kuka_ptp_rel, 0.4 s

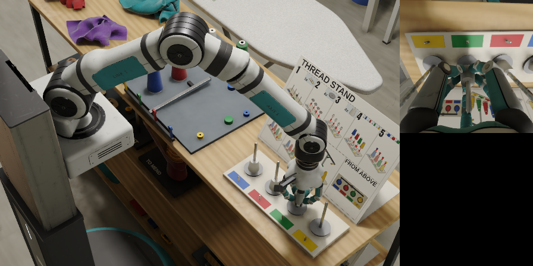R joints 47 49 85 0 46 -85, 472 -448 911, -1 0 -100, 79 61 0, 24, tips 0 -18 147, 20 -6 146, 13 17 147, -12 16 147, -17 -6 146. Torso joints 751. Base. Camera -341 -1071 2259, 41 54 -74, 80 -60 0

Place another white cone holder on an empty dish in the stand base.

PTP_REL {A1 0.02, A2 1.98, A3 -0.30, A4 0.00, A5 -1.69, A6 -0.01}
GRIP(9.2)
